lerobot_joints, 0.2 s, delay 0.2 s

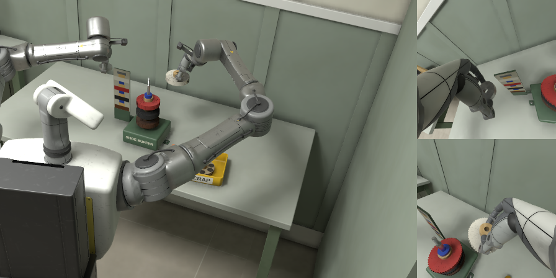R joints 84 71 -68 77 -79 54 -144, 740 -241 1016, 2 45 -89, 100 -3 1, 16, tips 16 28 122, 18 72 123, 7 48 68, -11 47 60. L joints 94 38 -64 98 64 -99 86, 704 27 1028, 0 0 -100, -98 -20 0, 26, tips 15 -20 122, 17 -77 124, 7 -49 68, -11 -47 60. Torso joints 553. Base. Camera -850 -347 1929, 80 -2 -60, 5 -99 10
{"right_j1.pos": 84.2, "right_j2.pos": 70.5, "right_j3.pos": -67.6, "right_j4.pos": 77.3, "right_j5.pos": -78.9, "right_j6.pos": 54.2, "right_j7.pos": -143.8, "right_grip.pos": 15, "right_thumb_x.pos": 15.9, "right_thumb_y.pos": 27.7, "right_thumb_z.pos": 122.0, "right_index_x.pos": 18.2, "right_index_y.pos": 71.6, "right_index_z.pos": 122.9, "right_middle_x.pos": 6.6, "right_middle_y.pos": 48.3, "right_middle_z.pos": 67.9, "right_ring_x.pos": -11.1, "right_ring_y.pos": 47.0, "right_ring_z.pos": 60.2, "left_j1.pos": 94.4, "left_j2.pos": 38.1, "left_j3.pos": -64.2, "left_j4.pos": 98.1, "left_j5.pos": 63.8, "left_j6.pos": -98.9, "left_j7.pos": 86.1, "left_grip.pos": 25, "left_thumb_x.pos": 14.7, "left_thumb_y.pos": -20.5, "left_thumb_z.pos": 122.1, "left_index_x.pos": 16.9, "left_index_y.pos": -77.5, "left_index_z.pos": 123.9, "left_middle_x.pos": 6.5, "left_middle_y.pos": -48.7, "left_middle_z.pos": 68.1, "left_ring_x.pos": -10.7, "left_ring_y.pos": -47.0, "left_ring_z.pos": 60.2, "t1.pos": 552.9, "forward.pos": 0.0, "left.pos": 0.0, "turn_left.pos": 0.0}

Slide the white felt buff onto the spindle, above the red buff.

{"right_j1.pos": 88.9, "right_j2.pos": 68.4, "right_j3.pos": -66.6, "right_j4.pos": 83.1, "right_j5.pos": -78.8, "right_j6.pos": 57.5, "right_j7.pos": -139.3, "right_grip.pos": 1, "right_thumb_x.pos": 16.9, "right_thumb_y.pos": 41.4, "right_thumb_z.pos": 118.3, "right_index_x.pos": 19.9, "right_index_y.pos": 59.4, "right_index_z.pos": 118.0, "right_middle_x.pos": 6.6, "right_middle_y.pos": 47.8, "right_middle_z.pos": 68.2, "right_ring_x.pos": -11.1, "right_ring_y.pos": 46.4, "right_ring_z.pos": 60.4, "left_j1.pos": 94.3, "left_j2.pos": 38.0, "left_j3.pos": -64.2, "left_j4.pos": 98.1, "left_j5.pos": 63.7, "left_j6.pos": -98.9, "left_j7.pos": 86.2, "left_grip.pos": 11, "left_thumb_x.pos": 17.7, "left_thumb_y.pos": -31.4, "left_thumb_z.pos": 120.2, "left_index_x.pos": 18.8, "left_index_y.pos": -65.6, "left_index_z.pos": 120.1, "left_middle_x.pos": 6.5, "left_middle_y.pos": -48.8, "left_middle_z.pos": 68.1, "left_ring_x.pos": -10.7, "left_ring_y.pos": -47.1, "left_ring_z.pos": 60.2, "t1.pos": 554.0, "forward.pos": 0.0, "left.pos": 0.0, "turn_left.pos": 0.0}
